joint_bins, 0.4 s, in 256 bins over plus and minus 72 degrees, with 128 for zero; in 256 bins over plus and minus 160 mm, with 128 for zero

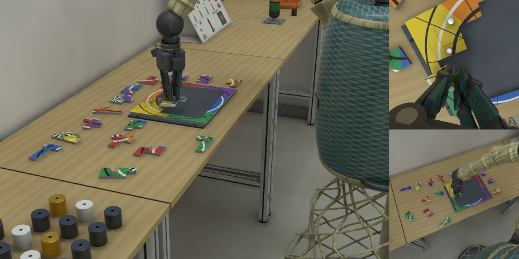R joints 150 16 11 120 -32 -36 88, 631 -220 77, 0 1 -100, -86 -52 -1, 11. Torso joints 533. Base. Camera 485 1478 747, 4 -90 -43, -100 -4 -1

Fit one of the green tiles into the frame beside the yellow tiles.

126 126 122 128 133 133 136 16 128 128 128 128
